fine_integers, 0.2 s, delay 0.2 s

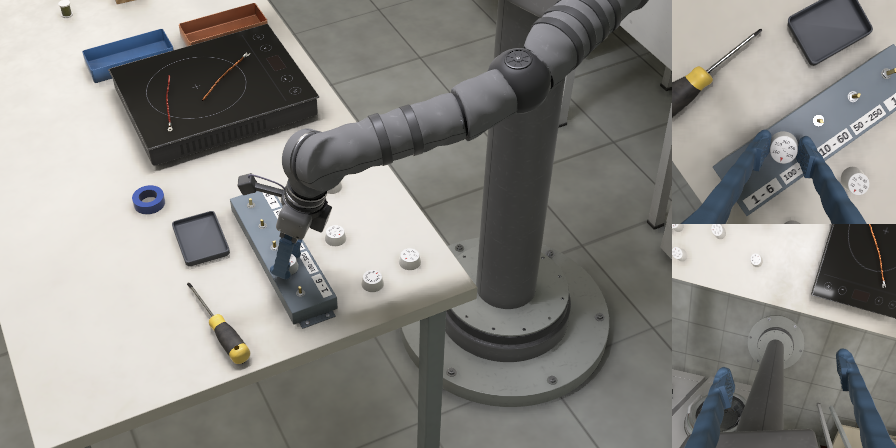R 326 -94 346, 0 0 -100, 11 -99 0, 124. L 740 107 57, 12 -24 -96, -87 -48 1, 33. Camera 1427 1086 1327, -45 -55 -71, -75 66 -4
32613,-9412,34552,-31349,-1802,0,12400,73969,10715,5653,25653,-15090,3444,3273

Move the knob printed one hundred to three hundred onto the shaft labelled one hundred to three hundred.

32683,-9415,34526,-31347,-1799,15,12400,73972,10711,4227,25708,-15023,3424,0
